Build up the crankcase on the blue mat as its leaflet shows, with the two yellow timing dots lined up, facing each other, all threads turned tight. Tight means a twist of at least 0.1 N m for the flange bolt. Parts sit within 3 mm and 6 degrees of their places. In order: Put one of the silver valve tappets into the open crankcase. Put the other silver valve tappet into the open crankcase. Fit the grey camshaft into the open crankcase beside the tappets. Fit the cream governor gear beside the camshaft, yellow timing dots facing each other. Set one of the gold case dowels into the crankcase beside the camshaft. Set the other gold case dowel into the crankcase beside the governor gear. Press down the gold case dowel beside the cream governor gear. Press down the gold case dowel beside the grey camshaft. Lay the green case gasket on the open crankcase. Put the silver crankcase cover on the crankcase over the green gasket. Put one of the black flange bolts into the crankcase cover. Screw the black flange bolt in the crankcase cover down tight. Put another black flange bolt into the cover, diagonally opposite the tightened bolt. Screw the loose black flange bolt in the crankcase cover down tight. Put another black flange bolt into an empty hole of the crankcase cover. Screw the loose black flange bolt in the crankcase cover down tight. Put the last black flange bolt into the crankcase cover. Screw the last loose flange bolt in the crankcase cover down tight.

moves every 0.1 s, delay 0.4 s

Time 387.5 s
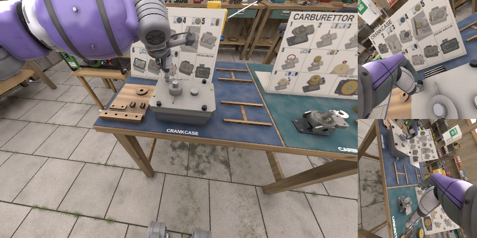C551 R604529276536591523446500584096t515488623i521606624m504606625r487607622e598486173 L490563354500600504518504402009t515470625i515436625m507457573r490460566e423516301

L501498500500480501500
hold
L499501500
hold
hold
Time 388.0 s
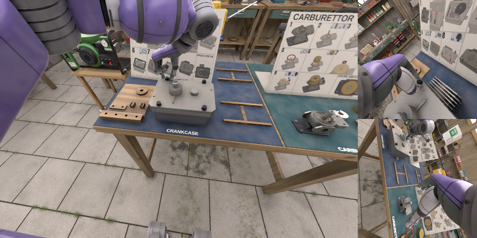C551 R604529276536591523446500584096t515488623i521606624m504606625r487607622e598486173 L490563354496600502591505460009t515470625i515436625m507457574r490460566e451506304

Lt500496500i500504500
Lt500495500i500505500
Lt500495500i501505500
L500500500500501500500t500495500i501506500
L500500500500502500500t500499500i501506500
L500500500500502500500t500496498i500505498
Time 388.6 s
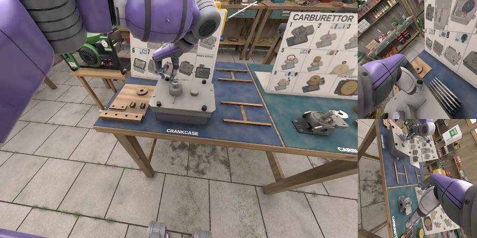C551 R604529276536591523446500584096t515488623i521606624m504606625r487607622e598486173 L490563354495600502593505463008t515470625i515436626m507457574r490460566e453506304

L500500500500502500500t501489496i502510496m500500498r500500498
L501500500500504500500t502482494i503516493m500500497r500500497
L501500500500511500500e493488496
L500500500500520499500i502516493m500500497r500500497e486482494
L499500501500536499500i502517493m500500497r500500497
